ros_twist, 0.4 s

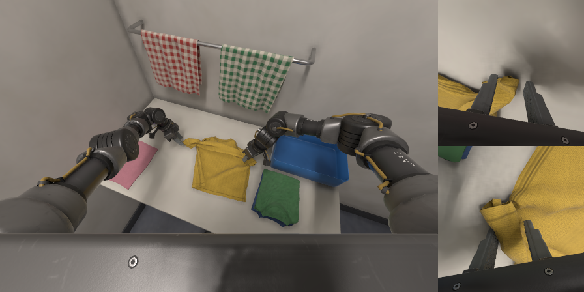R 535 -150 35, 8 22 -97, -53 84 15, 38. L 650 214 32, 0 -39 -92, 96 25 -11, 39. Base. Head 0 56. Camera 121 0 758, 56 0 -83, 0 -100 0

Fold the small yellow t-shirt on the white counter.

right_twist: {linear: {x: -0.002, y: -0.005, z: 0.037}, angular: {x: 0.00, y: -0.02, z: 0.07}}
right_gripper: {position: 0.038}
left_twist: {linear: {x: -0.008, y: 0.010, z: 0.040}, angular: {x: 0.00, y: -0.04, z: -0.04}}
left_gripper: {position: 0.039}
cmd_vel: {linear: {x: 0.000, y: 0.000}, angular: {z: 0.000}}
head: {pan: 0.00, tilt: 0.00}
